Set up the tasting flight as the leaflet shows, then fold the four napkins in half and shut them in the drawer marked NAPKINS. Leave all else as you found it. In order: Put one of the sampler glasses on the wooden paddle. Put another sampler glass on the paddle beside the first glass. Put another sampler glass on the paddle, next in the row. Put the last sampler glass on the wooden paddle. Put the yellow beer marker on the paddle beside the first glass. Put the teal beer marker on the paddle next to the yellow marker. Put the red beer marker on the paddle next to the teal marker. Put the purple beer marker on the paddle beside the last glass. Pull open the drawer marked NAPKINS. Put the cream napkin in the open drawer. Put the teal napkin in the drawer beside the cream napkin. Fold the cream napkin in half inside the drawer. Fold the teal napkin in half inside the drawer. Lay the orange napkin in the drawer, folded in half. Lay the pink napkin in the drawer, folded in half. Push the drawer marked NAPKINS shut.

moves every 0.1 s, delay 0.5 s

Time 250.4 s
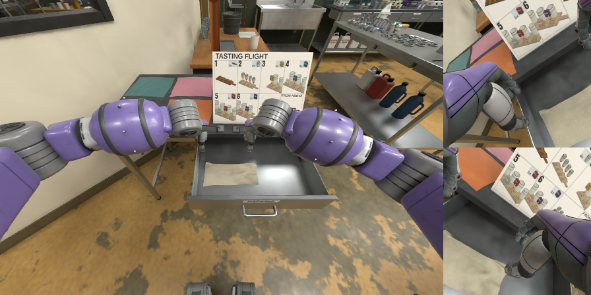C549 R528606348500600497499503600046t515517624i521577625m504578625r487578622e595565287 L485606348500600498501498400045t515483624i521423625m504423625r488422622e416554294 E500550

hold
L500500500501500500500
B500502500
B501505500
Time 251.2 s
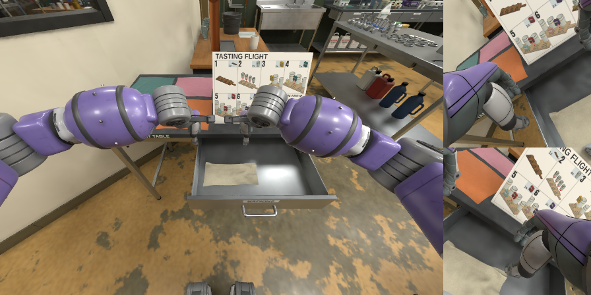C549 R524598349500600500499500600046t515517624i521577625m504578625r487578622e592562291 L481598348500600500501500400045t515483624i521423625m504423625r488422622e411549293 E500550

B503523500
B503526500
B504529500
B504530500
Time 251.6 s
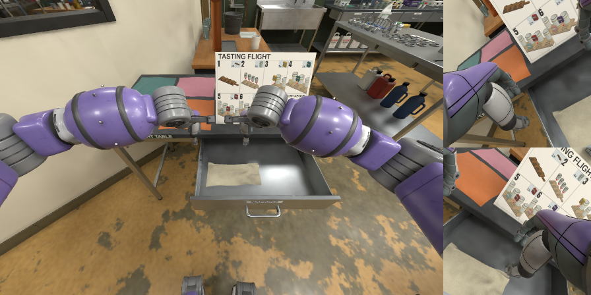C549 R524598349500600500499500600046t515517624i521577625m504578625r487578622e592562291 L481598348500600500501500400045t515483624i521423625m504423625r488422622e411549292 E500550

B504532500
B504535500
B505537500
B505538500
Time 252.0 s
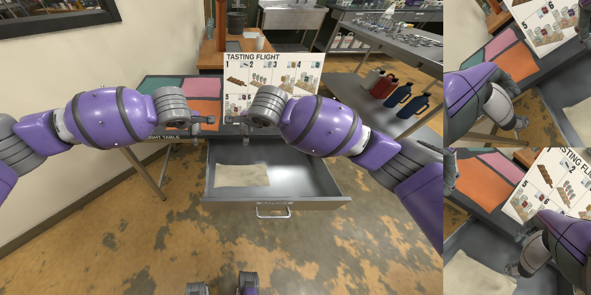C549 R524598349500600500499500600046t515517624i521577625m504578625r487578622e594562291 L481598348500600500501500400045t515483624i521423625m504423625r488422622e412549292 E500550

B505539500
B505540500
B505541501
B505541501
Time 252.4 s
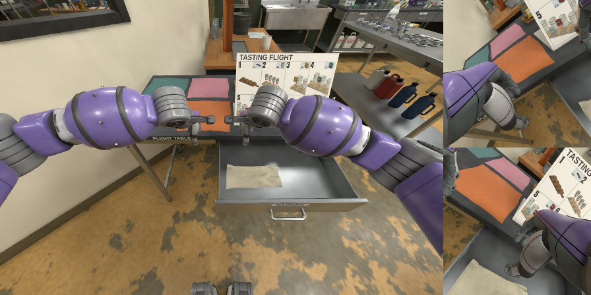C549 R524598349500600500499500600046t515517624i521577625m504578625r487578622e592562291 L481598348500600500501500400045t515483624i521423625m504423625r488422622e411549293 E500550

B505540500
B505541500
B505540500
B505538500
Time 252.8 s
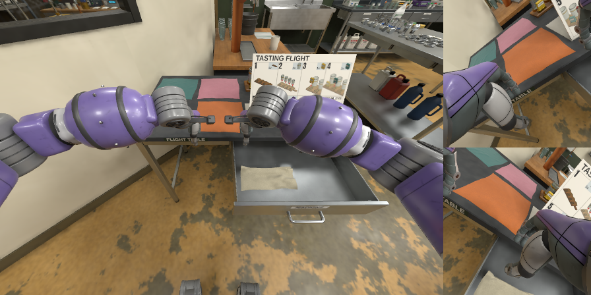C549 R524598349500600500499500600046t515517624i521577625m504578625r487578622e592562291 L481598348500600500501500400045t515483624i521423625m504423625r488422622e411549292 E500550

B505537500
B505535500
B504532500
B504530500
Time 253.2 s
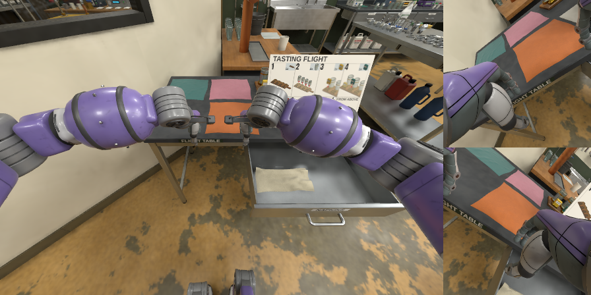C549 R524598349500600500499500600046t515517624i521577625m504578625r487578622e592562291 L481598348500600500501500400045t515483624i521423625m504423625r488422622e411549292 E500550

B503527500
B503524500
B503522500
B502518500
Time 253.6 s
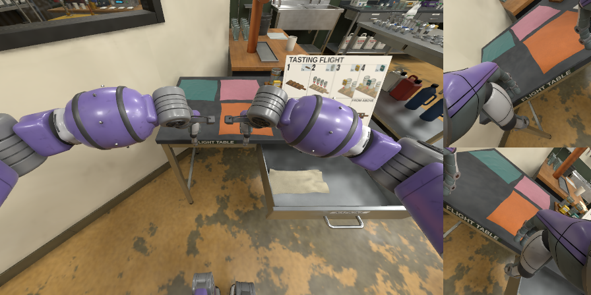C549 R524598349500600500499500600046t515517624i521577625m504578625r487578622e594562291 L481598348500600500501500400045t515483624i521423625m504423625r488422622e413549292 E500550

B502515500
B501511500
B501508500
hold
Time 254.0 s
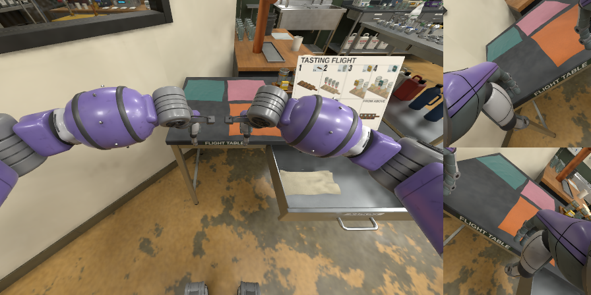C549 R524598349500600500499500600046t515517624i521577625m504578625r487578622e593562291 L481598348500600500501500400045t515483624i521423625m504423625r488422622e412549292 E500550

B503502500
B511502500
B521505500
B532508500
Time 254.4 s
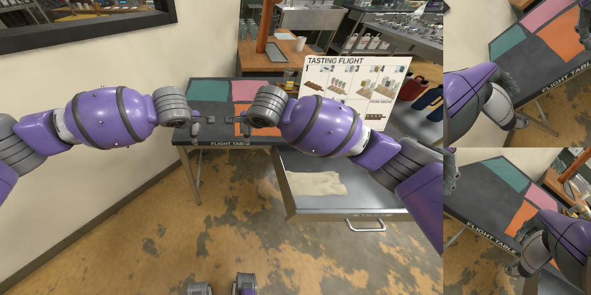C549 R524598349500600500499500600046t515517624i521577625m504578625r487578622e592562291 L481598348500600500501500400045t515483624i521423625m504423625r488422622e411549292 E500550

B542510500
B552512500
B558513500
B562515500
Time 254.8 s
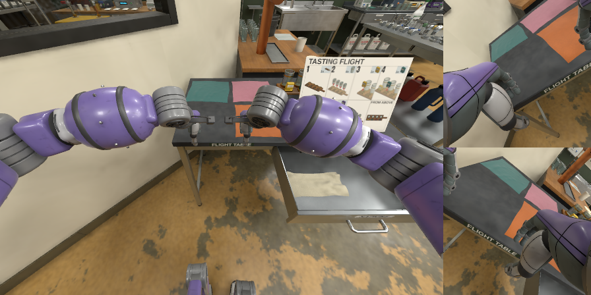C549 R524598349500600500499500600046t515517624i521577625m504578625r487578622e592562292 L481598348500600501501501400045t515483624i521423625m504423625r488422622e411549293 E500550

B565515500
B568516500
B567516500
B565515500
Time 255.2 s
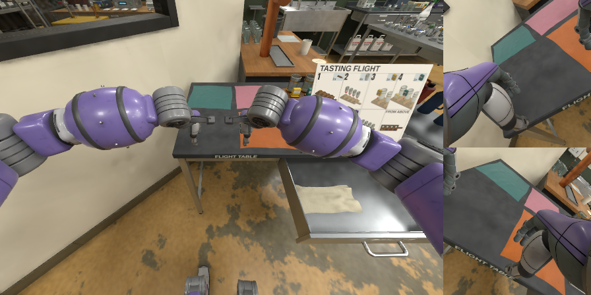C549 R524598349500600500499500600046t515517624i521577625m504578625r487578622e593562289 L481598348500600501501501400045t515483624i521423625m504423625r488422622e412549290 E500550

B561514500
B556513500
B550512500
B542510500
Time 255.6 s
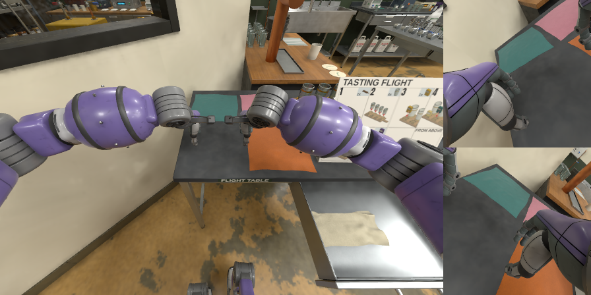C549 R524599348500600500499500600046t515517624i521577625m504578625r487578622e592562291 L481599348500600500501500400045t515483624i521423625m504423625r488422622e411549292 E500550

B532508500
B521505500
B511502500
hold
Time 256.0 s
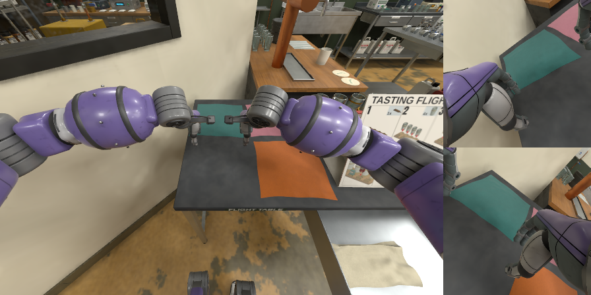C549 R524598349500600500499500600046t515517624i521577625m504578625r487578622e593562288 L481598348500600500501500400045t515483624i521423625m504423625r488422622e412549290 E500550

hold
hold
hold
hold
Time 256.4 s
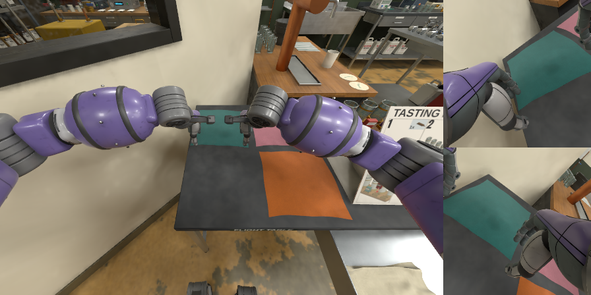C549 R524599348500600500499500600046t515517624i521577625m504578625r487578622e592561290 L481599348500600500501500400045t515483624i521423625m504423625r488422622e411549291 E500550

hold
hold
R500503507 L500503507
R500506516500501500500 L500506517500501500500
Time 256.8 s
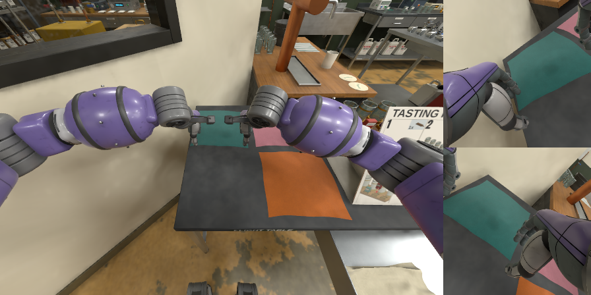C549 R524598349500600500499500600046t515517624i521577625m504578625r487578622e592562291 L481598348500600500501500400045t515483624i521423625m504423625r488422622e411549293 E500550

R500510526 L501510527
R501513533500501500500 L501512534500501500500
R501514536500501500500 L501514537500502500500
R501514537501502500500 L500514539e519502510
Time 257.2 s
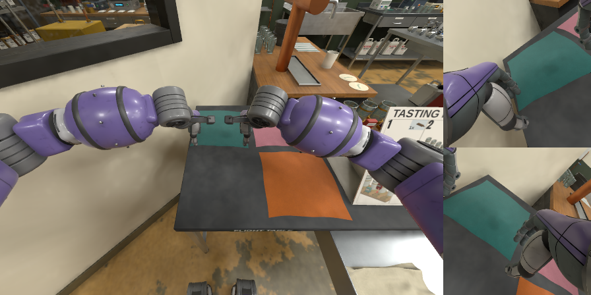C549 R524599350500600500499500600046t515516624i521577625m504578625r487578622e592562292 L481599349500600500501500400045t515483624i521423625m504423625r488422622e411549293 E500550

R501514537501502500500 L500514538501501500500e520501511
R501514536501502500500 L501513538501501500500
R501514537 L501514538501502500500
R501513536501501500500e474495511 L501513538
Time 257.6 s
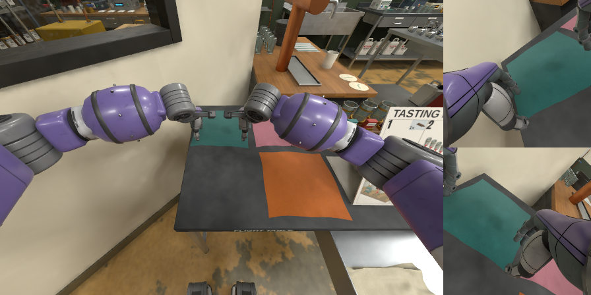C549 R524604362500600499500501600046t515516624i521577625m504578625r487578622e586563294 L481604362500600499499499400045t515483624i521423625m504423625r488422622e417551296 E500550

R501513529501501500500e477495509 L500514532501501500500
R500513522 L500514526501501500500
R500513512501501500500 L500513515
R500511505 L500511505
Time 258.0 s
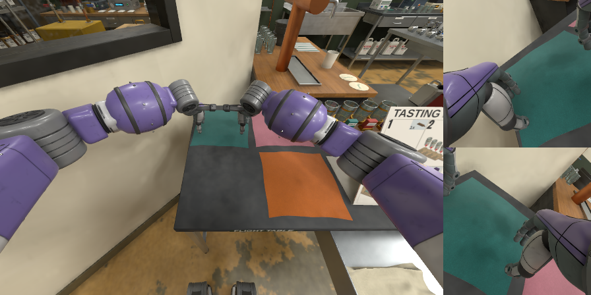C549 R524610377500600499503501600046t515516624i521577625m504578625r487578622e577563299 L481609378500600499497499400045t515483624i521423625m504423625r488422622e427552300 E500550

R500510500 L500510501
R500509499 L500510500
R500507500 L501508500
R500505501 L500505500
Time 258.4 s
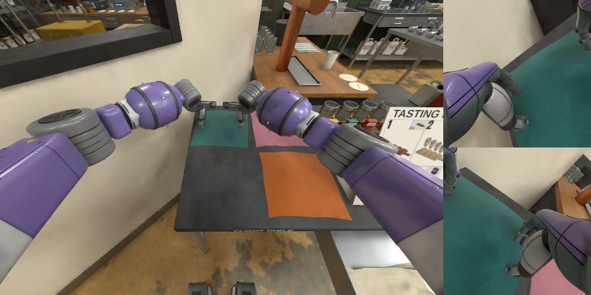C549 R525615386500600499504501600046t515516624i521577625m504578625r487578622e568562301 L481615388500600499496499400045t515483624i521423625m504423625r488422622e437554303 E500550

L500503500
R500502500
R500503500
hold
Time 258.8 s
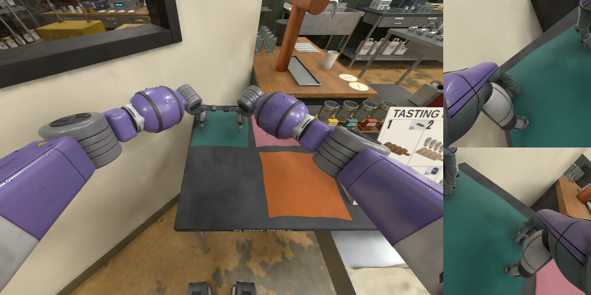C549 R525619387500600500505500600046t515516624i521577625m504578625r487578622e567563301 L481619389500600500496500400045t515483624i521423625m504423625r488422622e438556303 E500550

hold
Rt500506500i500495500m500496500r500495500 Lt500494500i500505500m500504500r500505500
hold
Rm500496500r500495500 Li500505500m500504500r500505500
Ri500494500m500496500r500495500 Lt500495500i500506500m500504500r500505500
Rt500505500m500496501r500494500 Li500506500m500504500r500505500
Rt500505500i500494500m500496501r500495500 Lt500496500i500506499m500504500r500505500
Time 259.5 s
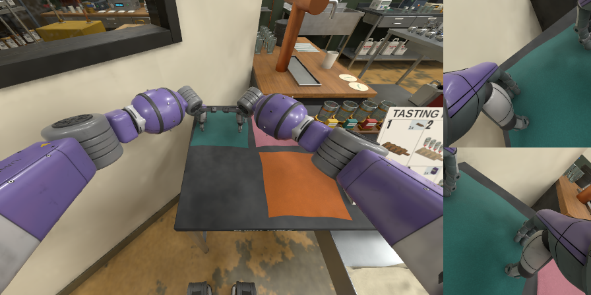C549 R525619387500600500505500600046t515516624i521577625m504577625r487578622e567564301 L482619389500600500496500400045t515483624i521423625m504423625r488422622e439556303 E500550

Rt500505500i500493500m500495500r500494500 Lt500495500i500507499m500504500r500505500
Rt500506500i500493500m500494500r500494500 Li500507500m500504501r500505500
Rt500506499i500493499r500494500 Lt500495500i500504500m500504500r500505500
Rt500507499i500492499m500494499r500494500 Lt500494500i500505500m500505500r500505500
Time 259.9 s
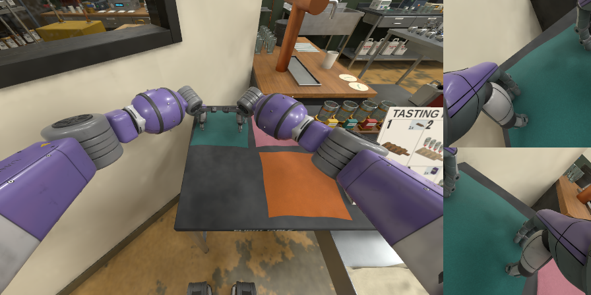C549 R525619387500600500505500600040t515519625i521575626m504572625r487571622e567564301 L482619389500600501496501400036t515478624i521426626m504428625r488429622e439556303 E500550

Rt500506500i500496499m500494500r500494500 Lt500493500i500506500m500506500r500505500
Rr500494500 Lt500497499m500505500r500505500
Rt500504500m500495500r500494500 L499503501i500505500m500505500r500505500
R500503499t500505500m500494500r500494500 Li500506500m500505500r500505500
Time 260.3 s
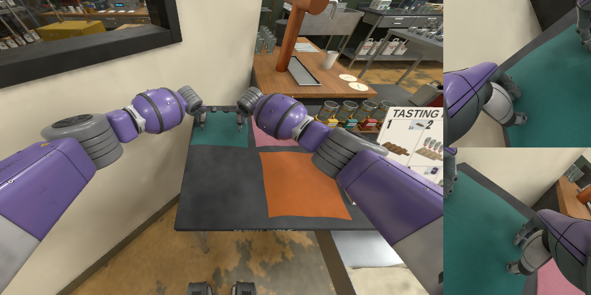C549 R525619387500600500504500600032t515522625i521570626m504567626r487565622e567564301 L482619389500600500496500400028t515476625i521433625m504433625r488435622e439556303 E500550

Rt500505500r500494500 Li500506500m500505500r500505500
Rt500506500m500494500r500494500 Li500507500m500505500r500505500
Rt500508499m500493499r500495499 Li500508499m500505500r500505500
Rt501506499m500493499 Li500508499m500505500r500505500
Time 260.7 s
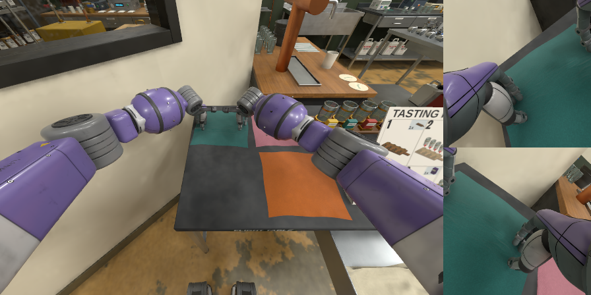C549 R525619387500600501505499600021t515529625i521568626m504560626r487557622e567564301 L482619389500600500496500400021t515475625i521439626m504439625r488441622e439556303 E500550

Rt501503499m500494499 Li500503498m500506499r500505500
Rt501506499i500499500m500500499r500506500 Lm500506500
Rt501510497i500497499m500500499 Lt501494499i499506498m500501499
Rt502515496i500494499m500499499 Lt501490498i499509498m500500499
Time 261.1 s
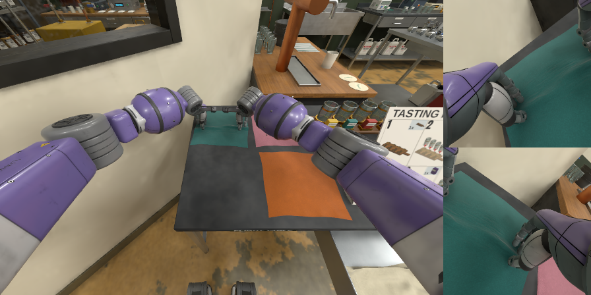C549 R524619387500600500504500600014t514531625i521566625m504555626r487549622e567563301 L482619389500600501496501400013t515473624i521443627m504446626r488448622e439556303 E500550

Lt501488498i499509498
Rt501510497 Lm500501499
Rt500507498r500499500 Li500505498m500502499
Lt501494499m500503500
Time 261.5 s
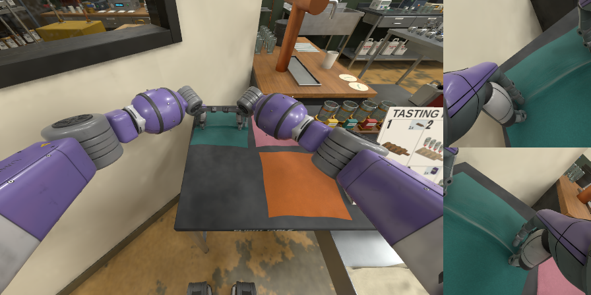C549 R524619387500600500504500600011t514532625i521566625m504549625r487550621e567563301 L482619389500600501496501400008t515473624i521447625m504452626r488453622e439556303 E500550

Rm500497499
Rt500506498i500498499 Li499505498m500502500
Lt501494499m500502500
Lt501493498
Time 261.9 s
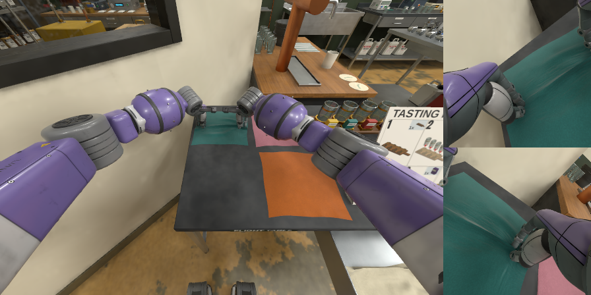C549 R525619387500600500504500600000t516541623i521561624m504550625r487553621e567564301 L482620389500600500496500400000t515464623i521454624m504452624r488453622e439556303 E500550

Rm501497499
hold
hold
hold
hold
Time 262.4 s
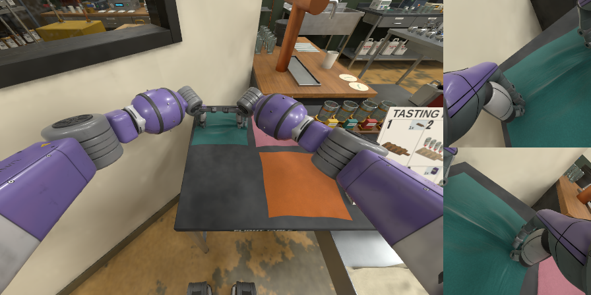C549 R525619387500600500504500600000t516542623i521559624m504550625r487552621e567564301 L481620389500600500496500400000t515463623i521454624m504455624r488453622e439556303 E500550

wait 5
L500500500
L500498500
L500496501
L500494501
L500493500
L500493500t501493498
L500495500
L500497501
Li500502499m500497499r500496500
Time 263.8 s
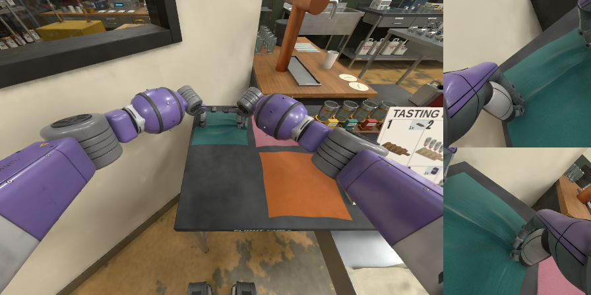C549 R525619387500600500504500600000t517542623i521559624m504550625r487552621e567564301 L481619389500600500496500400000t515463623i521454624m504455624r488453622e438556303 E500550

hold
Lt501497499i500500499m500497500
Lt501499500i500499500m500498501
L500500500t501500500i500498500
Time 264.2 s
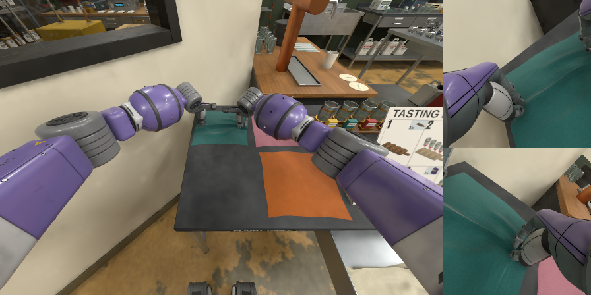C549 R525619387500600500504500600000t517542623i521559624m504550625r487552621e567564301 L481616389500600500496500400000t515463623i521454624m504455624r488453622e437555303 E500550

R500499500 L500498500
R500495500 L500495500
R500489500 L500492500
R500485500 L500490500
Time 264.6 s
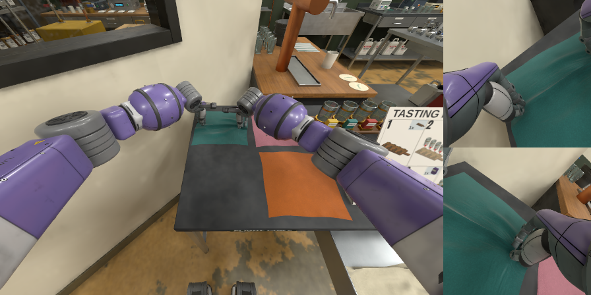C549 R525619387500600500504500600000t517542623i521559624m504550625r487552621e567564301 L481616389500600500496500400000t515464624i521454624m504452624r488449622e438555303 E500550

R500484500 L500489500t501497499i500499500
R501485500 L500488500
R500484500 L500485500
R500482500 L500481500e496488502
R500479500 L500479500
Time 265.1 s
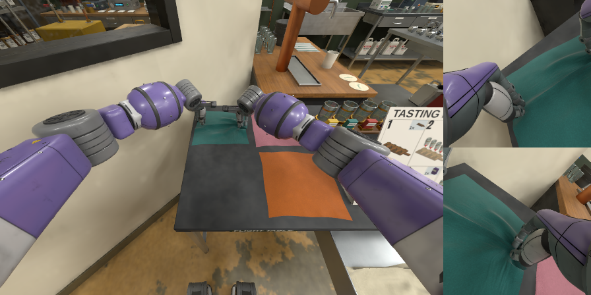C549 R524616387500600500505500600000t517543623i521559624m504550625r487552621e568562301 L481613389500600500496500400000t515464624i521454624m504451625r488449622e437553303 E500550

R500479500 L500479500
R500479500 L500479500t500498499i500498500
R500477500e504488504 L499477500
R500478500e504487503 L500478500
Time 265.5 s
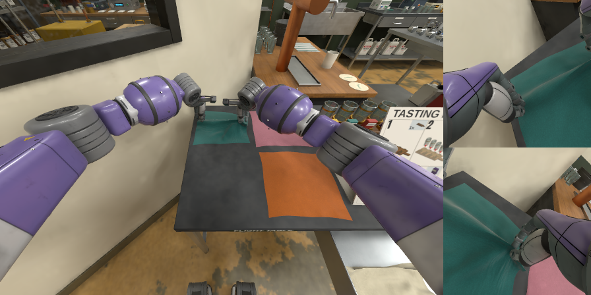C549 R525611387500600500505500600000t517543623i521559624m504550625r487552621e569561302 L481609389500600500496500400000t515464624i521454624m504451625r488449622e436552304 E500550

R500477500 L500478499t501498500
R500478499 L500480496t501497500
R500479497 L500482492
R499482491500499500500 L499484486500499500500
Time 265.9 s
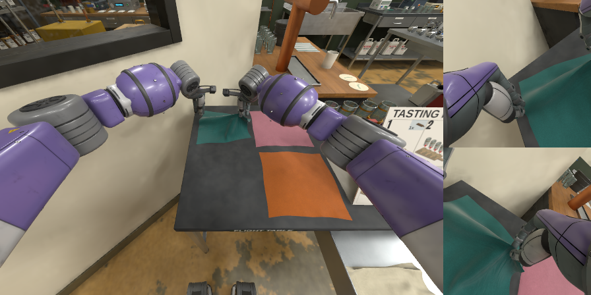C549 R525601387500600500504500600000t517543623i521559624m504550625r487552621e571556303 L481598389500600501496501400000t514464623i521454624m504451625r488449622e434546304 E500550

R498482485500498500500 L499486480500498500500
R499485480500497500500 L499487476499497500500e482492494
R498486477500497500500 L499488475499497500500
R499489474499498500500 L498490474
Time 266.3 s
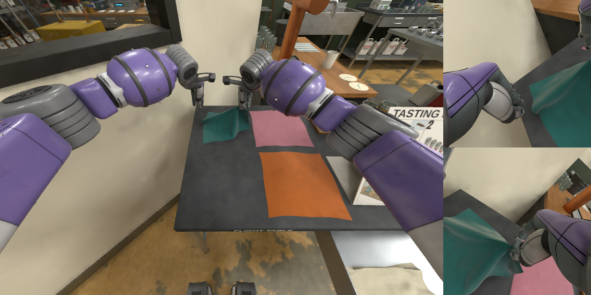C549 R525591386500600500505500600000t517543623i521559624m504550625r487552621e572551304 L481590388500600500496500400000t514464624i521454624m504451625r488449622e432542304 E500550

R498490473499498500500 L499492473500498500500
R499494471e516500493 L499495471
R500497468e517501492 L500498468
R500500467e516503491 L500500467
